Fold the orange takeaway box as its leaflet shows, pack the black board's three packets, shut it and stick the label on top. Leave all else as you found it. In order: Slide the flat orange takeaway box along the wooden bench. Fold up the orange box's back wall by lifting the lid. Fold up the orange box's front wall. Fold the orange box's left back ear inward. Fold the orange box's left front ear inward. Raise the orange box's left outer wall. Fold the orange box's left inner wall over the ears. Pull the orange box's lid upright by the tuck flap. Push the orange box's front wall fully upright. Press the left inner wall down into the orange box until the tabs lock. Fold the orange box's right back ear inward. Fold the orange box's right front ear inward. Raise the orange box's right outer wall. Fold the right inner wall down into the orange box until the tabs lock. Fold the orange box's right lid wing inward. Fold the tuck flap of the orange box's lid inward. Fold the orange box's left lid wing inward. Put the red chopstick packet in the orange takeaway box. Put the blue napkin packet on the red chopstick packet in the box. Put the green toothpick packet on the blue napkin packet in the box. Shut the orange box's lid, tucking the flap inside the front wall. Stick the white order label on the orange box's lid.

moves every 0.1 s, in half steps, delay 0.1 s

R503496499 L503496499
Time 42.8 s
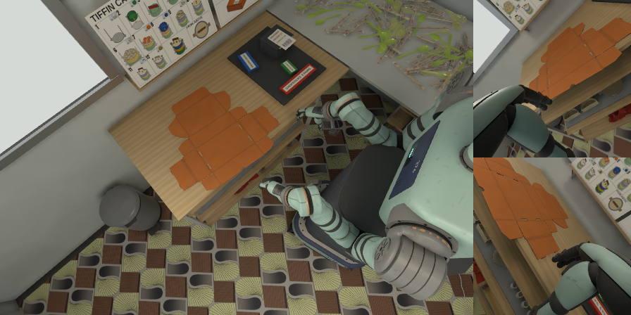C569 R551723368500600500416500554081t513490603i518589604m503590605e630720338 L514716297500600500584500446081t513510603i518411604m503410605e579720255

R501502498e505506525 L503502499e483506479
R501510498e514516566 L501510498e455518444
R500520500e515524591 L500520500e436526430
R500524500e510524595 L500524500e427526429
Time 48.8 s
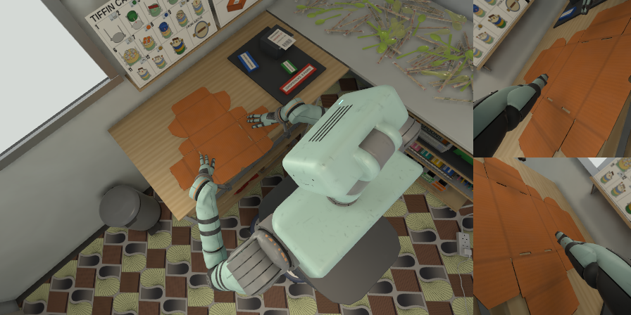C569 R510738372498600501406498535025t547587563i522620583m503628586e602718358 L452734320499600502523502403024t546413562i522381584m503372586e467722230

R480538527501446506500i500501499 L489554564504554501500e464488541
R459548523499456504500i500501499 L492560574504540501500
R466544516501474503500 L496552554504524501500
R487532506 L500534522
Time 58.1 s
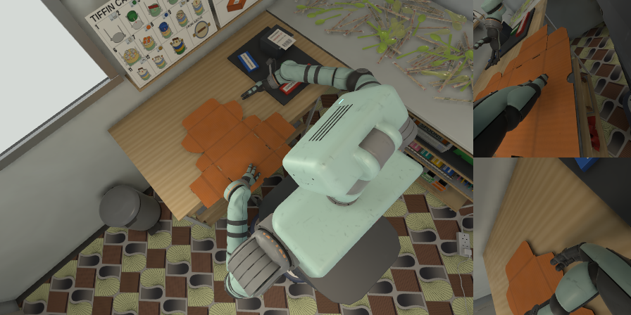C569 R489733411418494443467586539073t513496605i518582605m504582605e592690389 L490752313498600490477490403025t546413562i522380581m504370584e481725225

L499506497m500502503
hold
L501500498m499503503
L501500498
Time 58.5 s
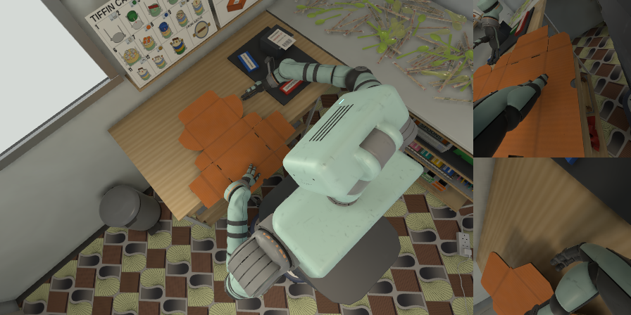C569 R489733412415494447475593528073t513496605i518582605m504582605e591689389 L490754313498600491477490403026t546413562i522380581m504370584e481724224

hold
hold
hold
Lm500503503
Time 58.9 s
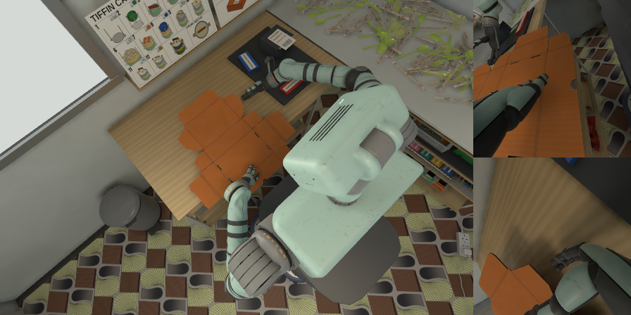C569 R489733412415494447475593528073t513496605i518582605m504582605e591689389 L490754313498600491477490403025t546413562i522380581m504370584e481725224

hold
Lm500503504
hold
Lm500504504
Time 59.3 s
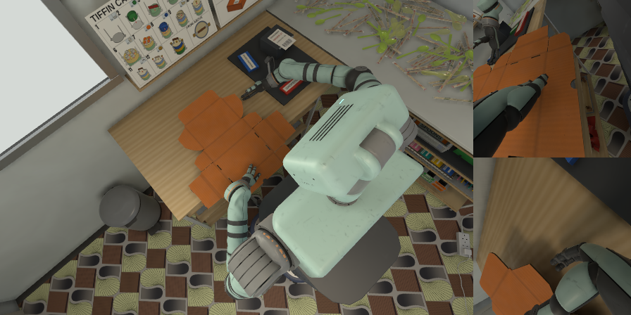C569 R489733412415494447475593528073t513496605i518582605m504582605e591689389 L490754313498600491477490403025t546413562i522380581m504370584e481725224

hold
hold
R493502493491498492500t500504500i500495500m500495500 Lm499503504
R482508484484498485500t500505500i500494500
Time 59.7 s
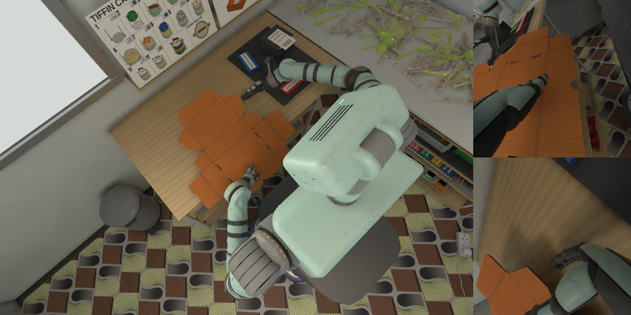C569 R489733412415494447476593527073t513497605i518582605m504582605e591689389 L490754313498600491477490403025t546413562i522380581m504371585e481725224

R471504471488500490500i500494500m500495500
R462498463t500504500i500494500m500495500
R458496458t500505500i500494500m500495500 Lm499502502
R459496461i500494500m500495500
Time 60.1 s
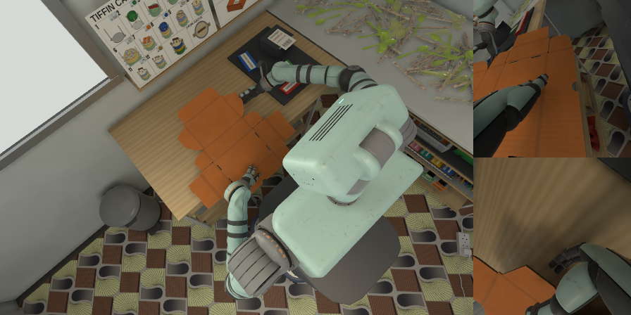C569 R481734406415495447482596520060t513502605i518574605m504575605e585688390 L490754313498600491476490403025t546413562i522380581m504372587e481725224

R475496476t500504500i500494500m500495500
Rt500504500i500495500m500495500
Rt500504500i500495500m500495500
Rt500504500i500495500m500495500
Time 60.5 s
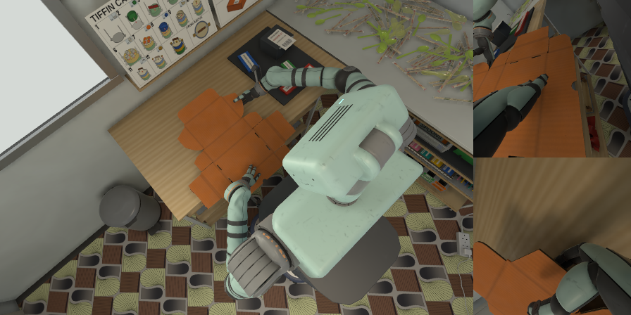C569 R477734402415495447482596520048t513507605i518567605m504569605e582689390 L490754313498600491476490403025t546413562i522380581m504371586e481725224

Rt500504500i500495500m500495500
Rt500504500i500495500m500495500 Lm500502502
Rt500505500i500495500m500495500
Rt500504500i500495500m500495500
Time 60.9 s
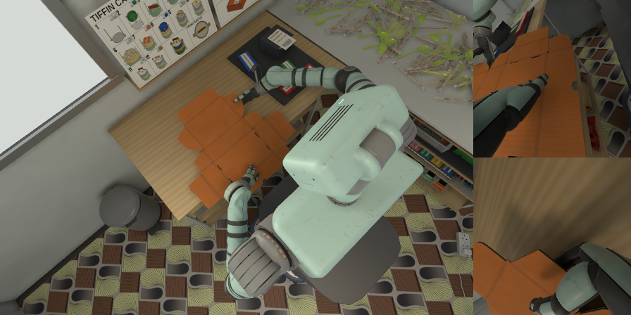C569 R477734402415495447482596520038t513512605i518561605m504563605e582689390 L490754313498600491476490403025t546413562i522380581m504371586e481725224

Rt500505500i500495500m500495500 L501492498
Rt500505500i500495500m500495500 L501484498m499502502
Rt500505500i500501500m500495500 L498480499
Rt500505500i500502500m500495500 L502482504502500501500m500499499
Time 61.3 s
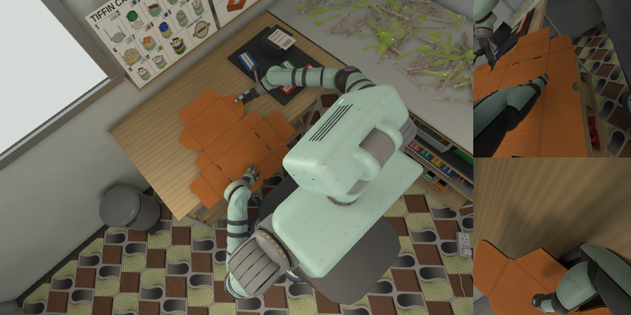C569 R477734402415495447482596520027t513517605i518556605m504557605e582689390 L490752313498599490477490403024t546413562i522380581m503373588e481725224

R499498497502500501500t500505500i500502500m500495500 L515492536514492500500m500498498
R499500497503500502500t500505500m500495500 L525502571528484497500
R501502498505500503500t500505500m500495500 L531506585535482497500
R503502499505500503500t500505500m500495500 L531506587538480496500
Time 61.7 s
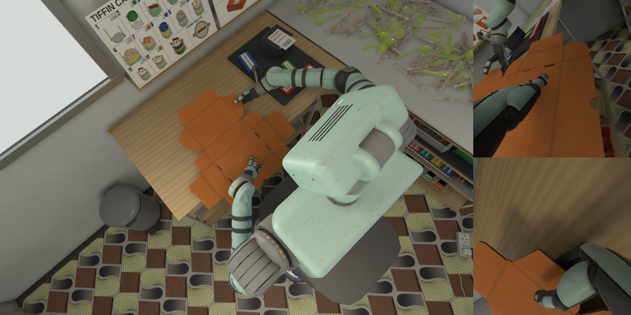C569 R477735402415495447481596522019t513523605i518558605m504551606e582689390 L493752324499600504484504401025t546413562i522380581m503372586e485726228

R502502497503500502500t500505500m500494500 L531506587538480496500e518508531
R501502496502500504500t500505500m500494500 L530508579535482497500e494504532
R499502497504500505500t499505500m500494500 L517516547524490496500e492502519
Rt499505500m500496499 L507524514e495500504
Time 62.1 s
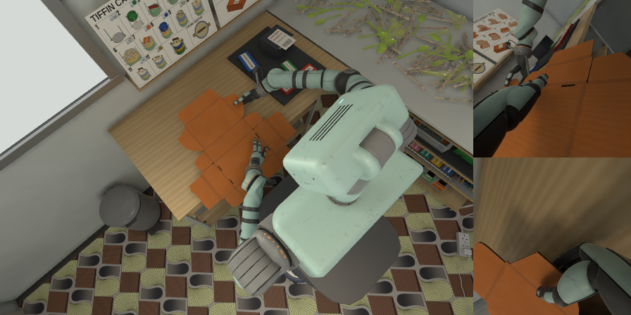C569 R477736402416494447478595524011t513528605i518558605m504545606e582691389 L500754343500596529498529404025t546413562i522380581m503371586e489728235

R499498497502500501500t500505500 L502526501e496500499
Rt500502499i500499500 L499524497e497500498
Rt501508497i500494499m500495498 L499524494e497500498
Rt502515493i500489497m500491496 L499522494e497500498
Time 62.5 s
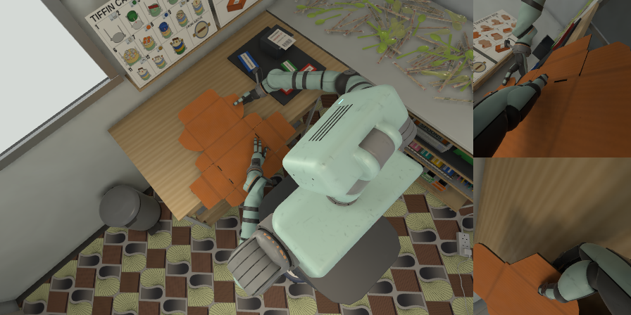C569 R477736402416494447477594525007t513532605i518557605m504544606e582692388 L500760343500595531499531405026t546413562i522380581m503368582e489728235

Rt502519491i500487496m500489494 L500522493m501503504e498500499
L500522493m501504505
Rt502516493m502486493 L501518496i500502503m501506508
Rt503516493m504486492 Lm501508510
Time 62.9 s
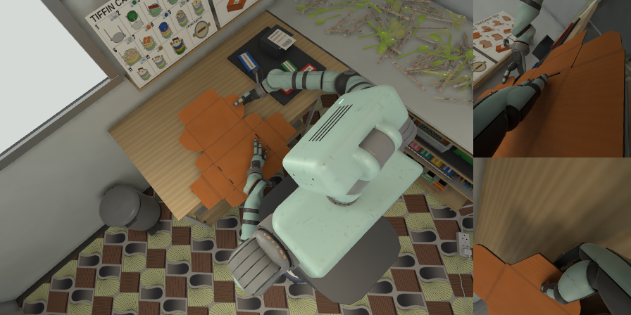C569 R477737402416494447477594526000t512535603i518546602m500545606e582692388 L500763343500594533499533406031t546413562i523375575m503364575e489728234

Lm501509513
Li500506508m501511514
Li500507509m501512515
Li500508510m501512515
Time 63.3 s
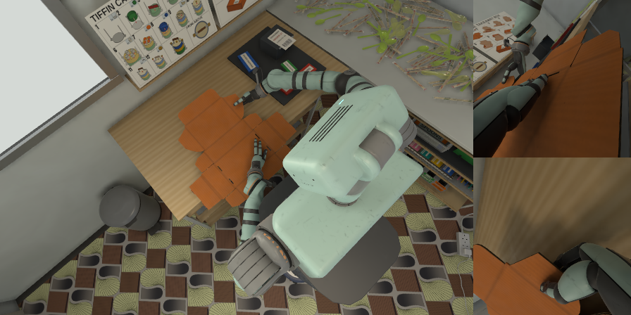C569 R477737402416494447477594526000t512535603i518546602m503545606e582692388 L500763343501594534499534406031t546413562i523375575m503364575e489728234

Li500508510m501513516
Li500509510m501515517
Li500510511m501516518
Li500510511m501516518
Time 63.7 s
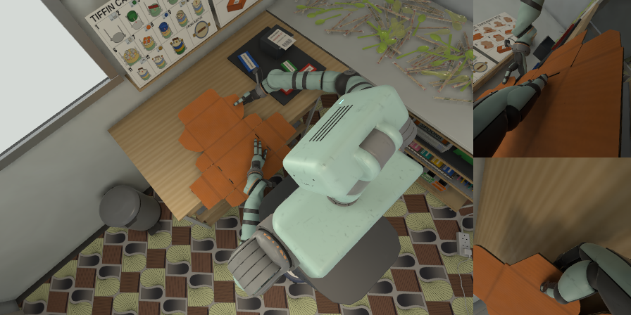C569 R477737402416494447477594526000t512535603i518546602m503545606e582692388 L500763343501594535499535406029t546413562i522376577m503366578e489728234

Lm501517518
Li500510510m501517518
Li500510511m501518518
R502486497512498508500 Li500511511m502519519
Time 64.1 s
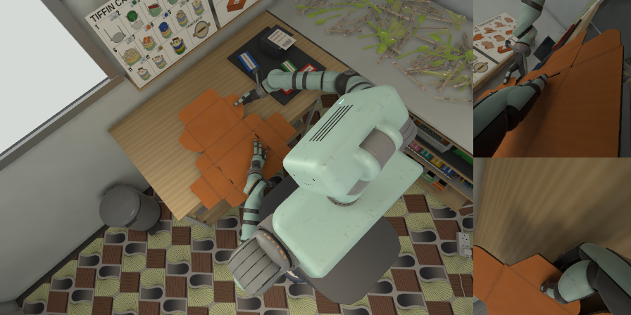C569 R477737402416494447477594526000t512535603i518546602m503545606e582692388 L500762343501594535499535406028t546413562i522378579m503367580e489728234

R508470491531492522500 Lm502520519
R515454484542486530500t504515494i499497499m501485492 Li500511511m502521520
R523444476547484531500 Li500511511m501522520
R530442469550486530500 Li500511511m501522520
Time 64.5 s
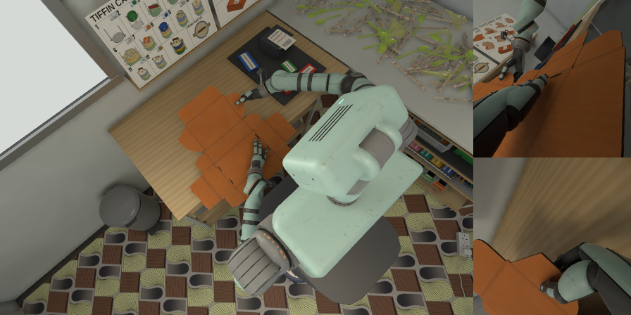C569 R479731400420494441463583542000t512535603i518546602m503545606e588694387 L500762343501594535499535406027t546413562i523379580m504368581e489728233

R534446463551486528500 Li500511511m501523520
R536452459552486527500e555504486 Lm501524521
R538458456551488524500t502515494m501484491e554504483 Lm501524521
R543464452552490522500 Lm501525521
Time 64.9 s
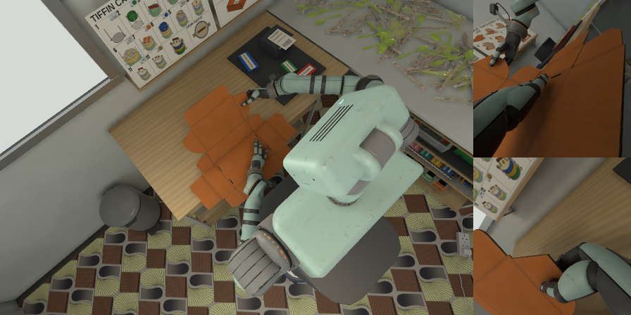C569 R486721392427504432443551565000t513536603i517547602m503546607e601695384 L500762343501593536499536407026t546413562i523380581m504369583e489728233

R548470445553492521500
R555480438555494519500
R563490429554496516500e571500460
R567504422552498515500t504514494m501483490e573504450
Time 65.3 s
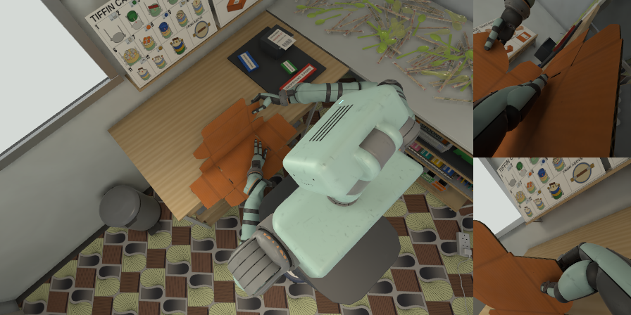C569 R499716378428525435434506575000t512535604i517546602m503546607e615695378 L500762343501593536499536407025t546413562i523380582m504371585e489728233

R566518421551500517500e567500453 Li498509508m500523518
R563536426548502522500e550484475 Lm499522517
R559552431544502524500e531482489 Li497508507
R544548450533502519500t504516493i500499500m501481489e515494491 Lm498522517
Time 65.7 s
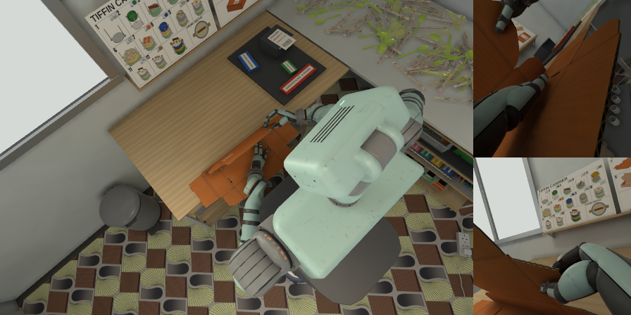C569 R512722362422537449438466571000t512534604i517545602m504547608e629695368 L501762343501593536498536407024t546413562i524381583m505372587e489728234

R521526478m501482489 Lm498522517
hold
Li497507507m498521516
R502502501499500497500t507516493 Li496507507
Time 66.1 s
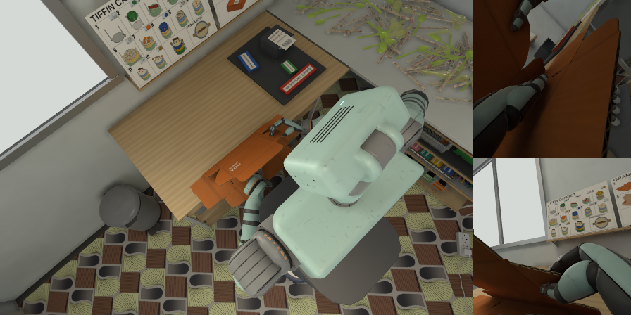C569 R516727357419537454441454567000t510534604i517545602m503547608e632694367 L501762343501593536498536407024t546413562i524381583m505372587e489728233

hold
Li496506506m498520515
R491496513488502490500t503508497m501490495
R474478533469502478500t499500500m500500501 Li497505505m498520515
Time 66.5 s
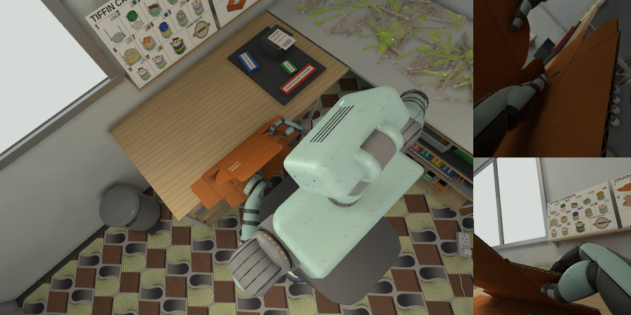C569 R516727357419537454441454566000t510534604i517545602m503547608e632694367 L501762343501593536498536407024t546413562i523381583m504372587e488728233

R459466548458500473500t499500500i500501500m500502500e487548461 Li497505505
R450464558454498475500t499499500i500502500m500502500e467560466 Li497505505
R445472567453498481500t500499499i500503500m500502499e447530515
R439482572452500483500t500497500i500504501m500503500 Li497505505
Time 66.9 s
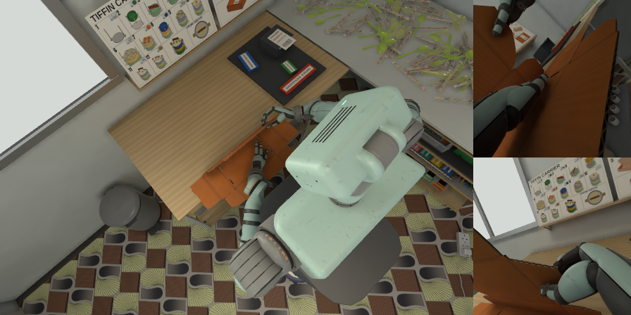C569 R508719368426534442435488575003t510532604i517546602m503549608e628701363 L501762343500593536498536407024t546413562i522380582m503372586e488728233

R467492569456502490500t501491500i500511502m500510499e460496536
R521500566466504504500t502485501i500519503m501512499e502516482 Li497504505
R562500559478504512500t502482501i501523502m501516498
R573498550488504511500t501481500i501523501m501515499 Li498504505
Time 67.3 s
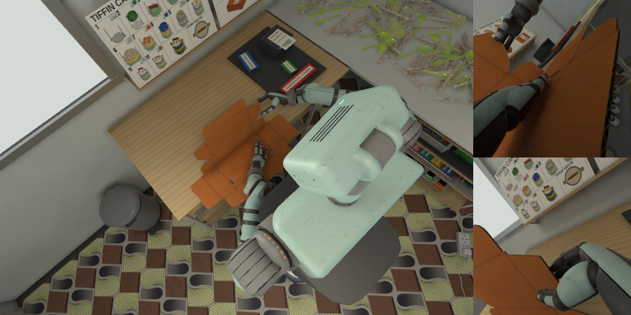C569 R506717383427517434435512575026t511522604i517561605m503560607e620703368 L501762343501593536498536407025t546413562i522380582m504372586e488728233

R555504536508498513500t501481500i501521500m500517499 L497510498m498521517
R531516518536488519500t501481500i500519498m500518500 L494502501i499505505
R516524505551482524500t501481498i500517494m500519499 L494494506i499504504
R511524502557480526500t500483495i500516491m500519496 L496490507m498518514
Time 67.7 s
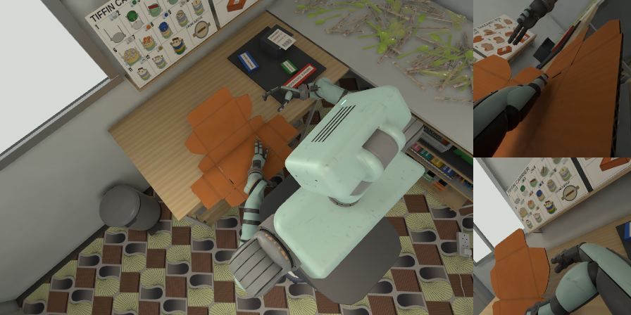C569 R517720390428518433431492572074t513498605i518588605m504581606e622710358 L501761344500594535498535406022t546413562i521382585m504375589e488728234

R512524500557480526500t500483492i500516489m500517493 L496484507i499502501m497517513e495500518
R513524502557480526500t501482490i500515489m500515491 L498474506i501497496m497516511e482500520
R513522502557480526500t499483488i500511490m500513490 L498466503i502495495m497510507e480498516
R514522500558480524500t500489491m500511491 L499458502m498504502e491500513
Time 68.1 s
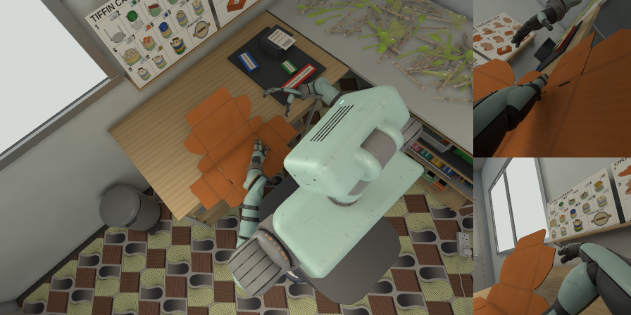C569 R521726391433534434427451548081t513477597i518606594m503601598e612717354 L500756345500595532498532405015t546413562i521383585m503389601e487728237

R516522498558480524500 L499460473497502501500i501498498m500492495e490496486
R517522497558480524500 L497474428497508501500m502485489
R517522492561482520500 L493482400497512501500m502487489
R518520488561484513500 L493486393497512501500m501491492
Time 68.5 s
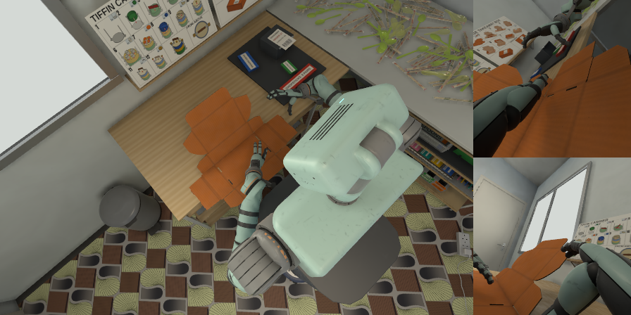C569 R524732391435548442434426514081t513469590i518610590m503610591e606718356 L500750338501595530496530405019t546413562i522380582m502383597e483726232

R520512480559490498500 L492488392497514498500m501493493
R524504468555500478500 L492490392497514498500m500495495
R524494456544512462500 L487498391500514500500
R520486451532524451500e576484464 L479512393506516499500
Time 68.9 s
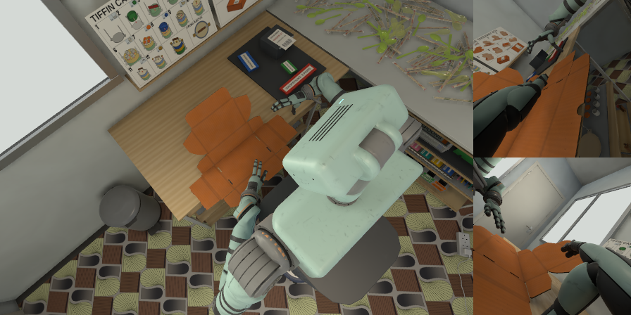C569 R528736387440572464432431475081t513469589i518610590m503610591e610718352 L498747315504596528486529405024t546413562i522380582m504372587e474717210

R509482446522530448500e565478478 L472522396509518497500
R497482443515532448500e541480496 L468526398509518497500
R481482438508534448500e508486517 L467528400509518497500
R464484431502536446500e467498543 L468530403511518498500
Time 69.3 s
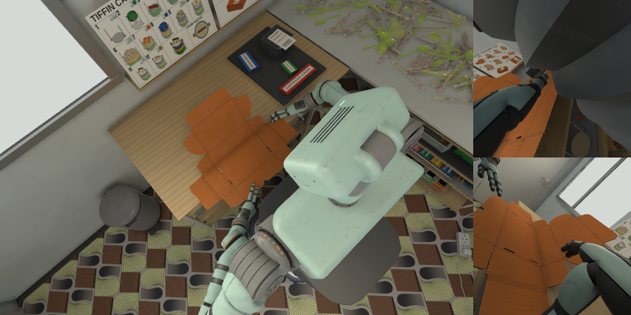C569 R531733375474596491405473486081t513469589i518610590m503610591e624714347 L491752289510593534473536411025t546413562i522379582m503371586e460695191

R452484431496538447500e427506565 L475522424509514497500
R445486431493540448500e391508575 L490508465
R443486430493542448500e362500577 L499498494500502500500
R444484428492542450500e345482573
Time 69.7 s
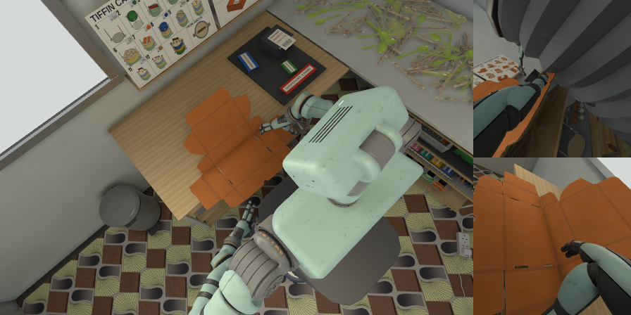C569 R521731359513599490402514515081t513469589i518610590m503610591e609715360 L487756276515591538467541415025t546413562i522379582m503371586e452680187

R443492430492540450500e339462567 L502498501
R436502430490538450500e338432566
R433518435487538454500e356430542
R432536444483536460500e385464494
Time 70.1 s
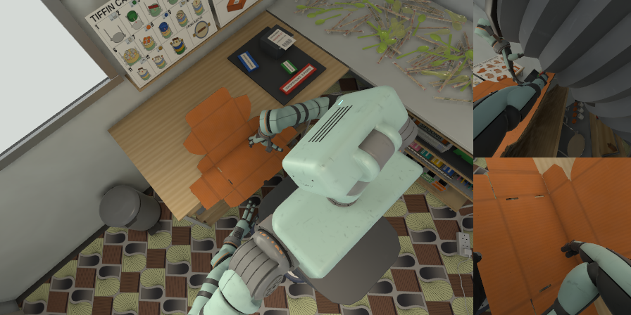C569 R507731343544586476423550539081t513469589i518610590m503610591e573706376 L487756277515591538466540415025t546413562i522379582m503371586e452680187

R446534458484526473500e426494471
R477514480490512489500
R499502494
hold
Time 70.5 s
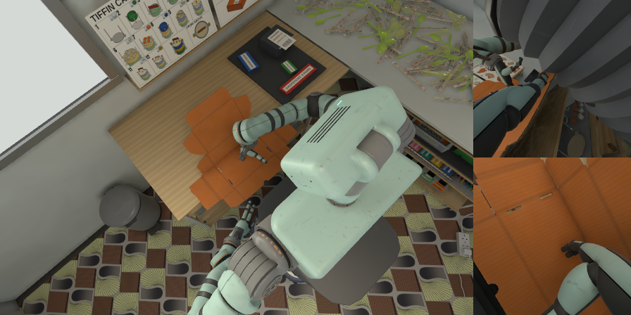C569 R498736335554575462440566545081t513469589i518610590m503610591e555701374 L487756276515591538466541415025t546413562i522379582m503371586e452680187

hold
hold
hold
R502498501
